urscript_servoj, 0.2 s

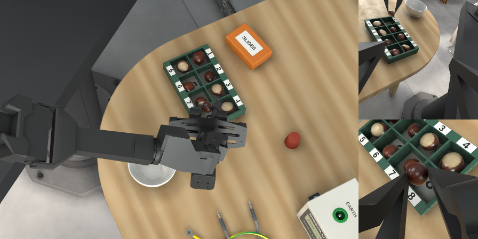R joints 29 48 65 51 71 76, 473 -72 66, -29 67 -68, 92 40 0, 20. L joints 23 -11 137 88 49 66, 321 194 206, 18 -89 -41, -97 -22 6, 66. Camera 625 -545 1199, -16 35 -92, 88 47 3
servoj([0.5053, 0.8322, 1.1261, 0.8822, 1.2443, 1.3344]) # right
rq_move(178) # right
servoj([0.3982, -0.1970, 2.3944, 1.5273, 0.8516, 1.1536]) # left
rq_move(0) # left

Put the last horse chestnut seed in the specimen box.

servoj([0.5068, 0.8574, 1.0934, 0.8887, 1.2632, 1.3321]) # right
rq_move(191) # right
